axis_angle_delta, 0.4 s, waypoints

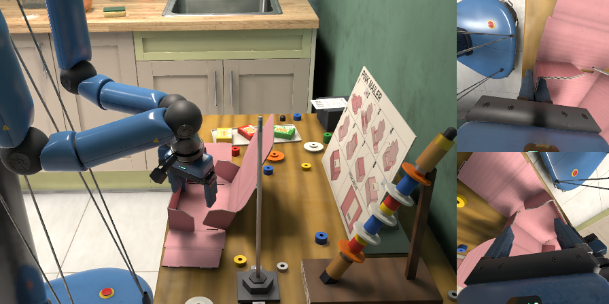R 428 -94 106, 1 29 -96, -90 42 12, 84. L 364 78 15, 0 1 -100, 100 1 0, 7. Base. Camera 600 -1089 753, -8 88 -48, 100 8 -2

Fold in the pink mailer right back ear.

right position: 0.4 -1.2 0.2; rotation: -0.24 -0.20 0.95 26.1
left position: 0.0 0.0 -0.4; rotation: -0.75 0.66 -0.02 0.6; gripper: 0.0
base: 0.0 0.0 0.0
